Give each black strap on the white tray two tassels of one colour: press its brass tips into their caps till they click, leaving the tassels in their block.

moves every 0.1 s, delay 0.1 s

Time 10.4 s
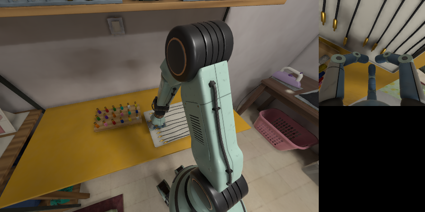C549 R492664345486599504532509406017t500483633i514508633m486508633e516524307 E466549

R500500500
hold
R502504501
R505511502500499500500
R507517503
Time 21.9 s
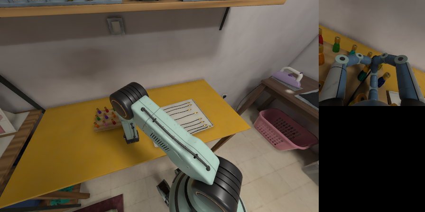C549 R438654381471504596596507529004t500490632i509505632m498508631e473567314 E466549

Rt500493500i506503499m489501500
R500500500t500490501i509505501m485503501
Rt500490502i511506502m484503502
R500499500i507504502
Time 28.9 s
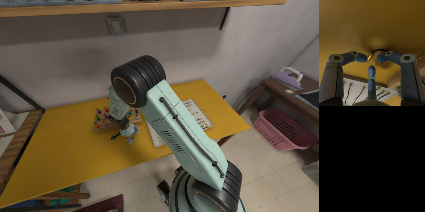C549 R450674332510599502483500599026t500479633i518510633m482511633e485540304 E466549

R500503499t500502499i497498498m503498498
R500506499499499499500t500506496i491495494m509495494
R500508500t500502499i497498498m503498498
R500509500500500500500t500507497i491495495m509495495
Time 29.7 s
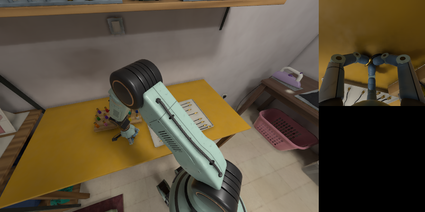C549 R450679332511599502482500598009t500484630i509506629m490506629e483543305 E466549

Ri506503504m494503504
Rt500499502i507503504
Rt500502501i502501503m501500501
Rt500505500i498498501m504498500
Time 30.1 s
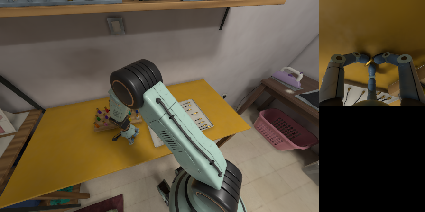C549 R450679332511599502482500598016t500484633i513508632m486509633e483543305 E466549

Rt500506500i497498501
Rt500505500i496498500m504497500
Rt500499500i496497500m504497500
R501502500t500501499i499499499m501498499
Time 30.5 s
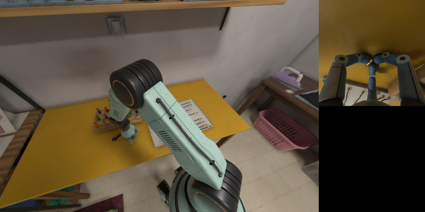C549 R450678332510599502482500598010t500487634i511507633m489507634e483543305 E466549

Rt500505497i495497496m505496496
Ri495497496
hold
R501502500t500505497m504496496
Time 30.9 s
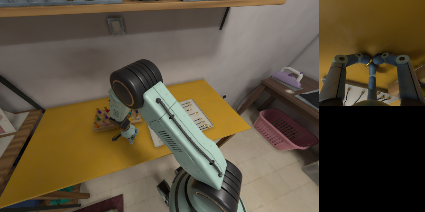C549 R450679332511599502482500598008t500488633i510507632m491507633e483543306 E466549

Rt500506497i495496497m504495496
Ri494496496m505495495
hold
Rt500507496i493495495m506494495
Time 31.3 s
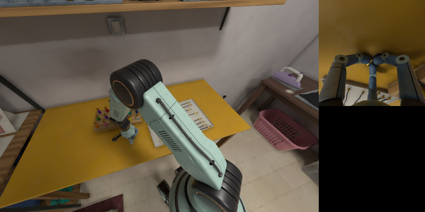C549 R450679332510599502482500598007t500488633i510507632m492508632e483543306 E466549

R500497500i492494494m506493494
R500486500t500508495m506493494
R500473500501501501500i491493493m506492493
R501460499503503506500t500509495i491493493m507492493
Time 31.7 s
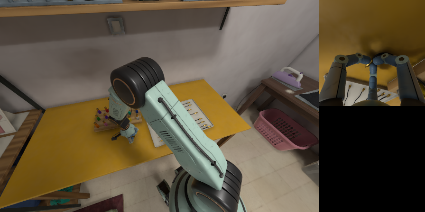C549 R450672332510599502483499599006t500489632i509507632m494508632e487539303 E466549

R502450499505506512500t500509494i490493492m508491492
R502443499506508517500t500510494
R502441499507510520500i489492491
R502439500509512523500
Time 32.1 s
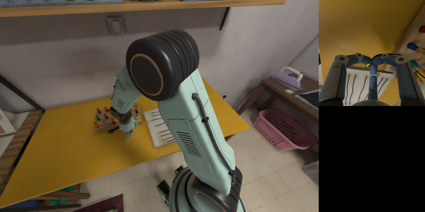C549 R450648332487598512496487599005t500489632i508507632m495508632e505521292 E466549

R502439501510512525500
R500441504510513526500
R496444510510514526500t500511493i488491490m509490490
R491448519511515526500t500512492i486490488m511489488
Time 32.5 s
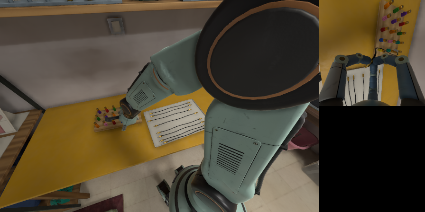C549 R450625334458586530520476595005t500489632i508507632m495508632e523511279 E466549

R486453527511515526500t500513491i485489487m512488487
R482460535510516525500i485489486
R479467541510516523500t500513491m512488487
R476475546510516521500
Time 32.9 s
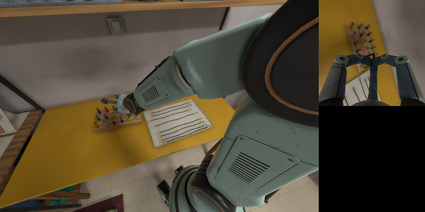C549 R442602350440556557554476581004t500489632i508507632m495508631e530509273 E466549

R474481549510516520500
R473488551510516519500
R473497551509516517500
R473511549509515514500
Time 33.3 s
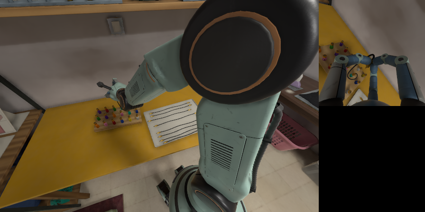C549 R431595372444531577577485562004t500490631i508507632m496508631e515515286 E466549

R474526545508514511500
R478541537507513508500
R483551527506512506500
R488558519504511504500
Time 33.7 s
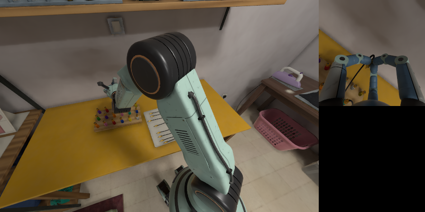C549 R423610389457516589589491544004t500490631i508507632m496508631e494532301 E466549

R492559512503509501500
R494556506502506500500
R496548503501504499500t500513492i486489487
R499537501t500510495i490492491m507490492
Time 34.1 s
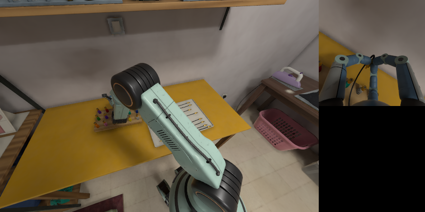C549 R421633393467513594593490534004t500490631i508507632m496508631e480551309 E466549

R500526500
R500513500
Rt500510494
hold
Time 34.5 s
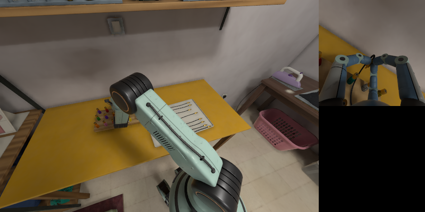C549 R421639393467512594594490534004t500490632i508507632m496508632e477556311 E466549

hold
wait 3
R499506500504498504500
R499512500506497506500
R499517501504498505500i489491490m508490491
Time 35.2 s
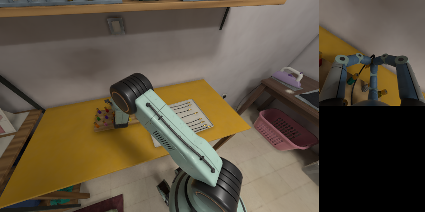C549 R420640393466510594593491535004t500490632i508507632m496508631e476558312 E466549

R499519500502499502500i489491491m507490491
R500517499
R500511500
R500505500
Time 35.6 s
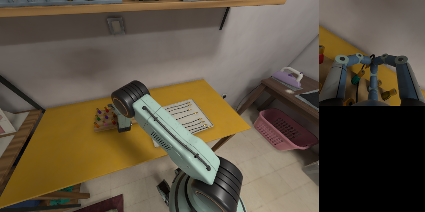C549 R420648393464505593593493536004t500490632i508507632m495508632e474567315 E466549

hold
hold
hold
R500503500501500499500
R500506500502500498500
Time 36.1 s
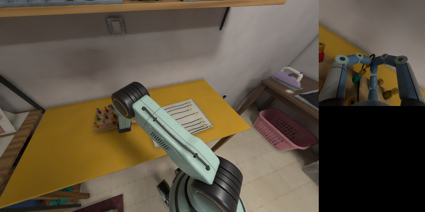C549 R420649393464505593593493536004t500490632i508507632m495508632e473567315 E466549

R500506501
R500504502
R501504501500500501500
R501505499499500502500
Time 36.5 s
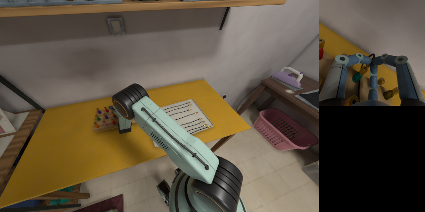C549 R420651394464503593593491536004t500490632i508507632m496508632e473570316 E466549

R500504499i489491490m508490491
Rt500512493i487490488m510489489
Rt500513491i485489486m511488487
Rt500514491m512487486
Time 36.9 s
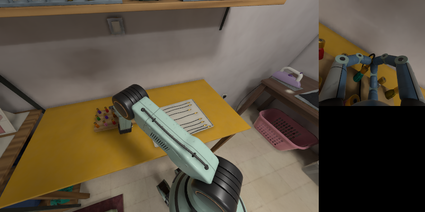C549 R420652394464503593593493536004t500490632i508507632m496508632e473571316 E466549

R500503500t500514490i483488484m513487485
R500505500499500501500t500515489i483488483m514486484
R500507500
R500507499498500501500i482488483
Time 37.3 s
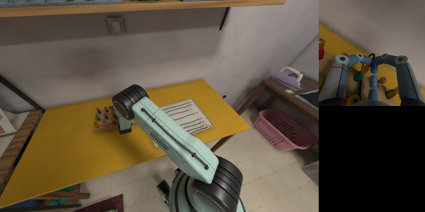C549 R420652394464503593593494536004t500490632i508507632m497508631e472571316 E466549

R501508499498500501500
hold
hold
R500504500
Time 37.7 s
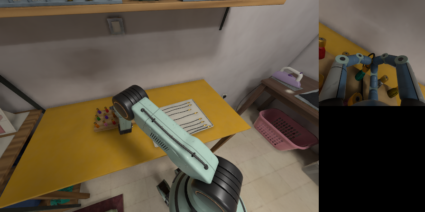C549 R420654394464505593593496536004t500490632i508507632m497508631e472571316 E466549

hold
Ri482488483
R500502500t500509493i488491488m507490489
R500500500t500498498i500498496m495497497
R500499500t500490501i509503500m487502501
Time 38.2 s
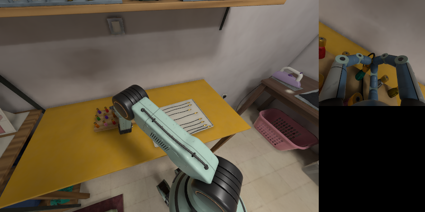C549 R420653393464505593593496536005t500489631i508507631m496508631e472571316 E466549

Rt500489502i510504501m485503502
Rt500490502i510505502m486504502
Rt500496500i505503501m494502501
Rt500500499i501501501
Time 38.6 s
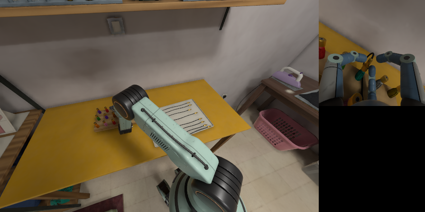C549 R420653393464505593593496536027t500478633i518510632m482511632e472571316 E466549

Rt500502500m501499500
hold
R501492498
R502480495
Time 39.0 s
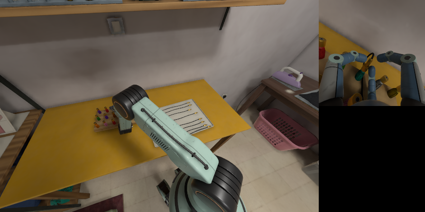C549 R420652393464504593593496536026t500479633i518511633m482510632e473570315 E466549

R503466492
R504454490
R514452485495499502500
R528458477487499506500
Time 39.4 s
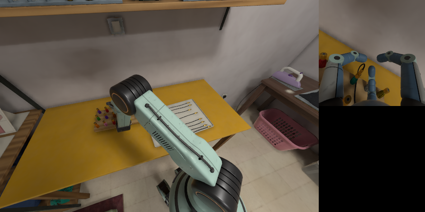C549 R424634388463507593593498537026t500479633i518511633m482510632e479552310 E466549

R541468470480500508500
R549480467475501510500
R552489466471504512500
R552494465468507514500
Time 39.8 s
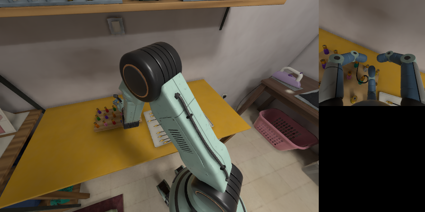C549 R440625376461528587592521534026t500479633i518511633m482510632e493532301 E466549

R552497465467510516500
R552499466467514516500
R548504471467517515500
R541509479468519514500
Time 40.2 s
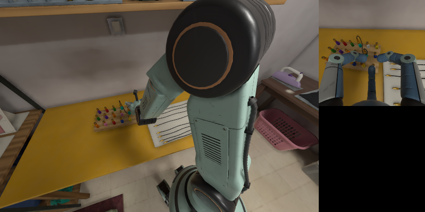C549 R463625360463558573585552502026t500479633i518511633m482510632e516515287 E466549

R536517483468521512500
R536524483468523509500
R537531479468524505500
R536537475468523502500
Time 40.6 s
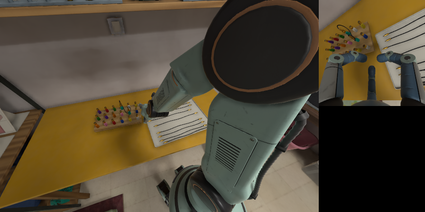C549 R479634351471581551568555451026t500479633i518511633m482510632e526511280 E466549

R532544476468522499500
R528551480469522496500
R521554487471520494500
R512552494476516495500
